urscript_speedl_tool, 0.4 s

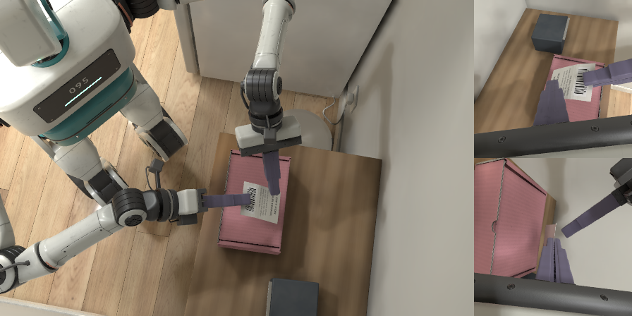R 21 1087 195, 88 45 14, 46 -89 -6, 0. L 89 1082 220, 13 77 -63, -97 -2 -23, 0. Base. Camera 1262, 1 97 26, 100 -1 0

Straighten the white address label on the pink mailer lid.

speedl(in_tool([0.036, -0.001, 0.006, -0.01, 0.00, 0.01]), a=5) # right
rq_move(255) # right
speedl(in_tool([-0.028, -0.005, 0.014, 0.01, 0.02, 0.04]), a=5) # left
rq_move(255) # left
set_base([0.000, 0.000, 0.000])
